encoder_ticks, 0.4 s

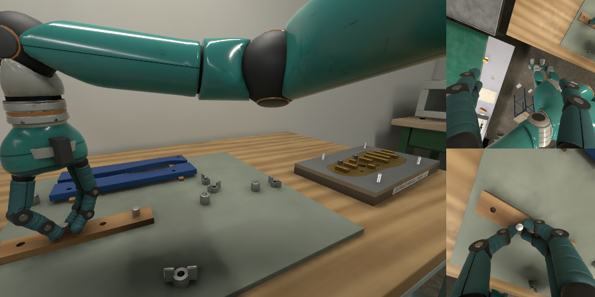R joints 77 36 -56 81 72 -96 131, 525 -101 878, 0 -1 -100, 27 -96 1, 6, tips 0 -14 146, 12 11 147, -12 7 147. L joints 169 87 -119 93 -48 115 -52, 327 330 1317, 0 0 -100, 0 -100 0, 126, tips 0 75 145, 12 -74 147, -12 -74 147. Torso joints 471. Base. Head -46 16. Camera 173 -67 1069, 67 -69 -28, -72 -70 0
2924,2455,1412,2970,2863,952,3534,6,0,-14,146,12,11,147,-12,7,147,3975,3035,699,3110,1505,3360,1453,126,0,75,145,12,-74,147,-12,-74,147,471,0,0,2048,1527,2231

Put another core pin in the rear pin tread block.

2926,2456,1414,2972,2866,948,3535,0,0,-8,144,12,5,146,-12,6,146,3975,3035,699,3110,1505,3360,1453,126,0,75,145,12,-74,147,-12,-74,147,471,0,0,2048,1527,2231
